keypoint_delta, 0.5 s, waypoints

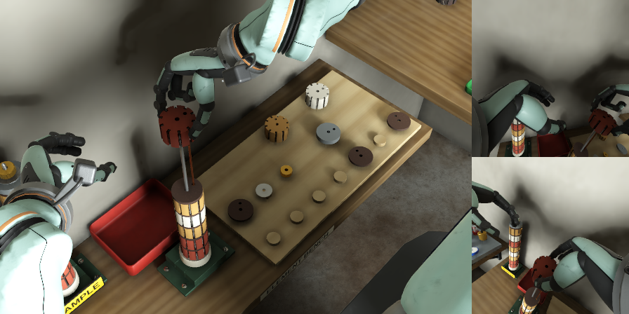R -81 590 521, -29 89 -34, -78 -1 63, 26, tips 13 13 104, 13 64 105, 5 37 53. L -175 568 446, 51 57 64, 78 1 -63, 40, tips 13 -13 104, 18 -65 105, 4 -66 105. Base. Camera 949, -1 79 62, 100 2 0

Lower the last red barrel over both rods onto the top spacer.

R500557501487500509511501490t503518497i502483497m500500500 L500500500503500497497500503t500501499i500500500m500500500 B500500500
